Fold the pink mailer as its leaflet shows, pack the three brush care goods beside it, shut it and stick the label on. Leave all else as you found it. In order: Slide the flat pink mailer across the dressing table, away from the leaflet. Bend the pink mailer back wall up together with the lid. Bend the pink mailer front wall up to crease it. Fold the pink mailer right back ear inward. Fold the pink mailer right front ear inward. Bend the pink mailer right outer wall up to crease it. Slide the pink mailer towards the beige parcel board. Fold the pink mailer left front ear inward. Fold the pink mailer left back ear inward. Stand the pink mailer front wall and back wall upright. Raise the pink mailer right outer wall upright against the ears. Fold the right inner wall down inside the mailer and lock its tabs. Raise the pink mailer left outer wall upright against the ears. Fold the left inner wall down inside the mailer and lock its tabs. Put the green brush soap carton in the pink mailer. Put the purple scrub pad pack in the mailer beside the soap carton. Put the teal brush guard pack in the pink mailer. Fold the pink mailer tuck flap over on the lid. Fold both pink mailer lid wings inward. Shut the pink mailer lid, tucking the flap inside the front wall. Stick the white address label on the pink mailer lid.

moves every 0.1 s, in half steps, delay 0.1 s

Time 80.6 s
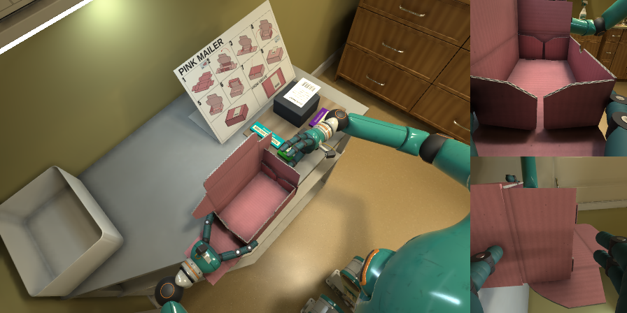C562 R518670332424490436508400506106t500438645i512561647m488561647e632681341 L478687289570516569570500429126t500569648i512411639m488411639e469675181

R493514497497498502500t500512500i500489500m500488500
R495518496i500489500m500488500
R496518493t500506501i500489500m500488500
R496520493t500504501i500489500m500488500e495504496
R495520496500500500500t500505500i500489500m500488500
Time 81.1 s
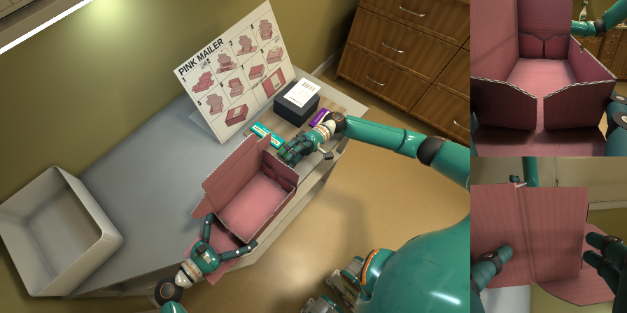C562 R517673332424489436508401507081t500450645i512548647m488546647e630683339 L478687289570516569570500429126t500569648i512411639m488411639e469675181

R495520496503500498500t500505500i500488500m500489500
R495518496504500495500t500506500i500494500m500495500
R496512498504500495500t500507500i500495500m500496500
R498506497i500496500
Rt500505500
